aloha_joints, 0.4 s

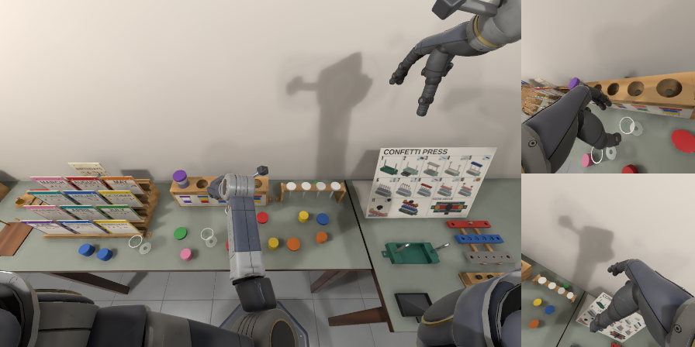R joints 62 97 -51 92 80 -97 28, 504 -312 1354, 0 0 -100, 100 0 0, 96, tips 15 -12 123, 23 106 124, 6 106 125, -10 40 67, -21 39 60. L joints -82 46 88 93 -66 -62 35, 482 114 968, 0 1 -100, -77 -63 0, 57, tips 15 -11 125, 24 -82 125, 6 -83 125, -10 -40 66, -21 -39 60. Torso joints 734. Base. Head 0 52. Camera 108 -2 1588, 61 0 -79, 0 -100 0
[-1.432, 0.799, 1.538, 1.621, -1.157, -1.081, 0.612, 0.59, 0.015, -0.011, 0.125, 0.024, -0.082, 0.125, 0.006, -0.083, 0.125, -0.010, -0.040, 0.066, -0.021, -0.039, 0.060, 1.079, 1.696, -0.889, 1.600, 1.390, -1.686, 0.484, 1.00, 0.015, -0.012, 0.123, 0.023, 0.106, 0.124, 0.006, 0.106, 0.125, -0.010, 0.040, 0.067, -0.021, 0.039, 0.060, 0.734, 0.000, 0.000, 0.000, 0.001, 0.908]

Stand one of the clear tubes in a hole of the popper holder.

[-1.417, 0.747, 1.567, 1.474, -1.221, -1.033, 0.853, 0.59, 0.015, -0.010, 0.125, 0.024, -0.083, 0.125, 0.006, -0.084, 0.125, -0.010, -0.040, 0.066, -0.021, -0.039, 0.060, 1.080, 1.695, -0.888, 1.601, 1.390, -1.686, 0.484, 1.00, 0.015, -0.012, 0.123, 0.023, 0.106, 0.124, 0.005, 0.106, 0.125, -0.010, 0.040, 0.067, -0.021, 0.039, 0.061, 0.734, 0.000, 0.000, 0.000, 0.000, 0.906]
